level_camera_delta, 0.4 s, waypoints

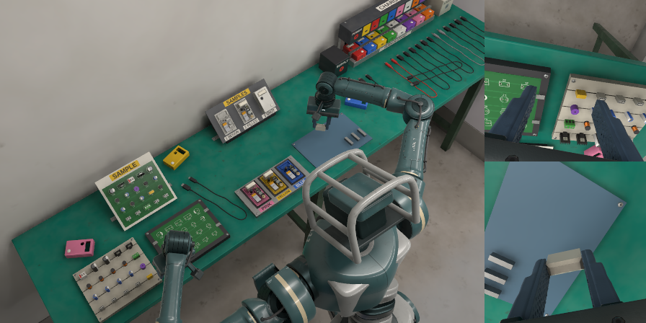R 241 1370 1154, 0 100 0, -98 0 20, 35. L -254 1342 592, -24 97 9, -79 -14 -60, 60. Base. Camera 1474, -3 81 59, 100 3 0

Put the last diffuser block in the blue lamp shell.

R419502427499439500497 L500500500 B500500500
